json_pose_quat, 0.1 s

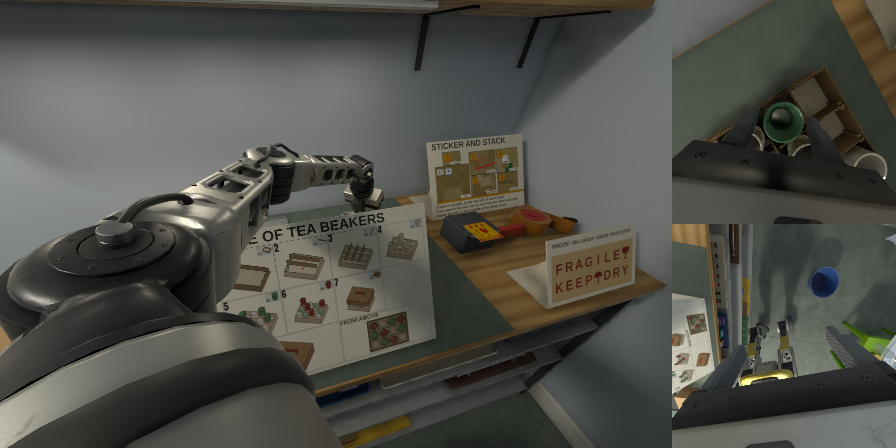R 358 -185 403, 0 0 -100, 0 -100 0, 110. L 589 538 72, 38 15 -91, 38 -93 0, 66. Base. Head 52 36. Camera 94 69 527, 49 63 -59, 79 -61 0
{"right": {"position": [0.358, -0.185, 0.403], "rotation": [0.000, 1.000, 0.000, 0.000], "gripper": 0.110}, "left": {"position": [0.589, 0.538, 0.072], "rotation": [0.040, -0.960, -0.189, -0.205], "gripper": 0.066}, "base": [0.000, 0.000, 0.000], "head": [0.909, 0.636]}

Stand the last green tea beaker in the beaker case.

{"right": {"position": [0.358, -0.186, 0.403]}, "left": {"position": [0.589, 0.538, 0.080]}}
